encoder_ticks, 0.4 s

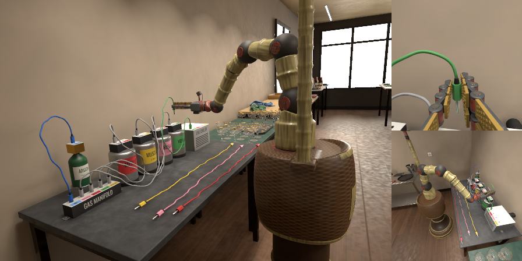R joints 31 13 64 62 132 61 27, 808 -258 1083, 99 16 3, 16 -99 3, 16. Torso joints 206. Base. Camera -141 1105 1265, 50 -84 -21, -87 -50 -6
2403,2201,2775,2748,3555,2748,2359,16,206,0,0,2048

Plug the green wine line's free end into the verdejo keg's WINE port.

2396,2249,2775,2726,3562,2750,2356,0,206,0,0,2048
